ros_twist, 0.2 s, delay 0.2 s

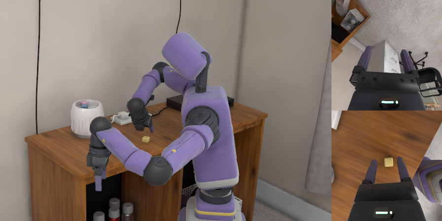R 289 -259 58, -17 -62 -76, -96 26 0, 46. L 379 253 86, 0 0 -100, 0 100 0, 68. Camera 140 1584 814, 4 -94 -34, -100 -5 4

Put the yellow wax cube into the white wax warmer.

right_twist: {linear: {x: 0.001, y: 0.000, z: -0.018}, angular: {x: 0.00, y: 0.00, z: 0.00}}
right_gripper: {position: 0.046}
left_twist: {linear: {x: 0.000, y: 0.000, z: 0.000}, angular: {x: 0.00, y: 0.00, z: 0.00}}
left_gripper: {position: 0.068}
